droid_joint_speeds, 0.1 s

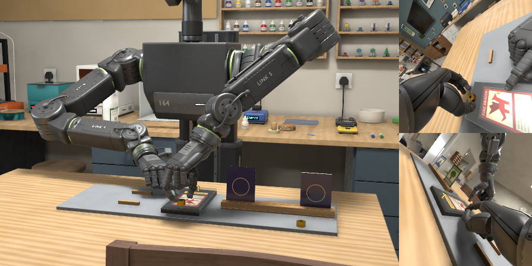R joints 60 28 -92 115 2 -47 69, 459 84 5, 32 32 -89, 63 63 45, 0, tips 28 65 79, 24 92 102, 4 34 54, -8 32 50, -19 31 46. L joints 116 40 -140 102 92 -20 18, 554 164 47, 0 1 -100, -76 65 1, 25, tips 13 -20 104, 20 -58 105, 5 -58 105, -9 -34 55, -18 -33 50. Torso joints 677. Base. Camera 1484 536 354, -93 -33 -17, -34 94 0

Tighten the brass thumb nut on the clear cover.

[0.03, 0.01, 0.01, 0.03, 0.03, -0.02, -0.01, 1.00, 0.000, 0.000, 0.000, 0.000, 0.000, 0.000, 0.000, 0.000, 0.000, 0.000, 0.000, 0.000, 0.000, 0.000, 0.000, -0.40, 0.20, 0.74, 0.32, -1.44, -1.33, 2.26, 0.69, 0.000, 0.000, 0.000, 0.000, 0.000, 0.000, 0.000, 0.000, 0.000, 0.000, 0.000, 0.000, 0.000, 0.000, 0.000, -0.012, 0.000, 0.000, 0.00]
